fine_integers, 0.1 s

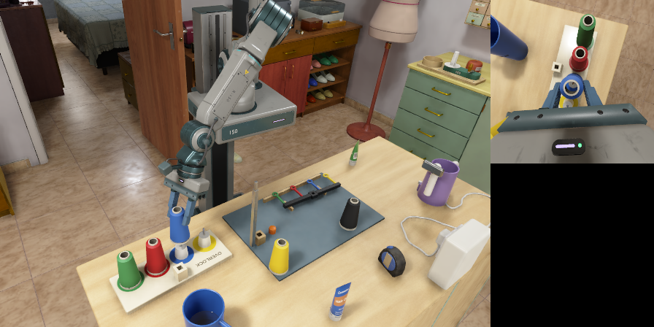R 501 -399 162, 19 -36 -91, -89 -45 -1, 43. Base. Camera 1194 -601 839, -71 41 -58, 48 88 3
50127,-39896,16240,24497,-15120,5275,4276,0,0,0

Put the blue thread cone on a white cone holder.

50223,-39937,15530,24499,-15114,5282,3683,-15,0,0
